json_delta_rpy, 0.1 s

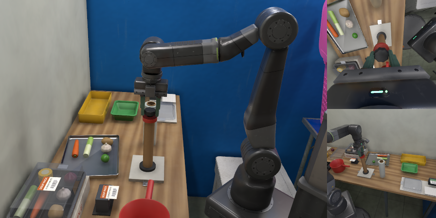R 397 207 256, 0 0 -100, -74 -68 0, 39. Base. Camera -309 865 762, 62 -64 -45, -69 -72 6

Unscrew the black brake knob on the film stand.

{"arm": {"rotation": {"roll": 0.0, "pitch": 0.0, "yaw": 12.6}, "grip": 0.27}}
